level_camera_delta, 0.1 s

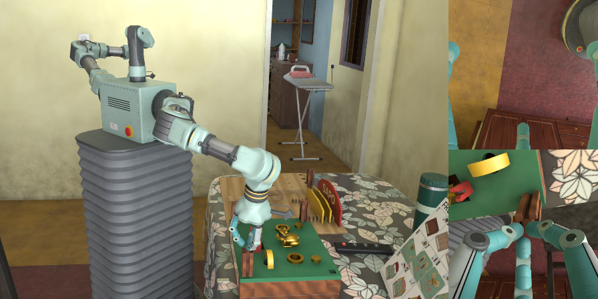R 70 561 941, -9 98 18, -65 8 -75, 7, tips 0 -8 147, 10 6 147, -12 7 146. L -465 399 2139, 0 100 0, 73 0 -68, 142, tips 0 82 147, 71 -41 147, -71 -41 147. Base. Camera 737, 0 30 95, 100 -1 0

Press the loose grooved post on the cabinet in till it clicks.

R500500500500500500493t500504500i496498500m504498500 L500500500500500500500 B500500500
